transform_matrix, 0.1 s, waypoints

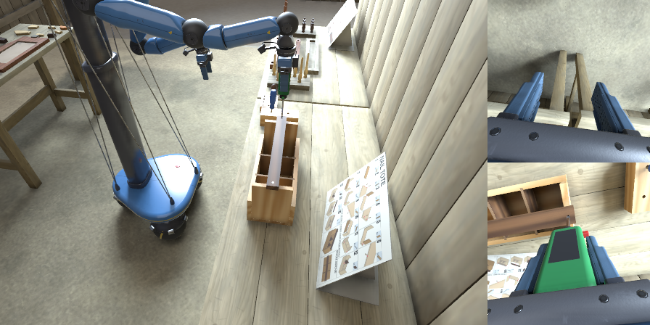R 749 -181 375, 4 0 -100, -1 100 0, 46. L 321 239 160, 12 2 -99, 0 100 1, 65. Base. Camera 780 -1255 993, -13 71 -69, 99 17 -1
right matrix: -0.999 -0.012 0.044 0.749 -0.012 1.000 -0.002 -0.181 -0.044 -0.003 -0.999 0.375; gripper: 0.046
left matrix: -0.992 -0.003 0.124 0.321 -0.001 1.000 0.015 0.239 -0.124 0.015 -0.992 0.160; gripper: 0.065
base: 0.000 0.000 0.000

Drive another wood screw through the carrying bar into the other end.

right matrix: -0.999 0.003 0.032 0.750 0.003 1.000 0.002 -0.181 -0.032 0.002 -0.999 0.355; gripper: 0.037
left matrix: -0.992 0.002 0.126 0.323 0.004 1.000 0.015 0.238 -0.126 0.016 -0.992 0.159
